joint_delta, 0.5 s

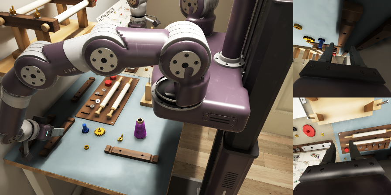R joints 27 39 1 136 -5 4 -22, 312 -318 200, -1 0 -100, 0 100 0, 43. L joints 13 89 5 58 -126 -58 32, 517 137 45, -3 -71 -71, 100 -5 0, 51. Torso joints 831. Base. Camera 24 639 700, 19 -76 -63, -97 -26 1

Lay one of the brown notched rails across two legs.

L486559493449511506503500 B500500500
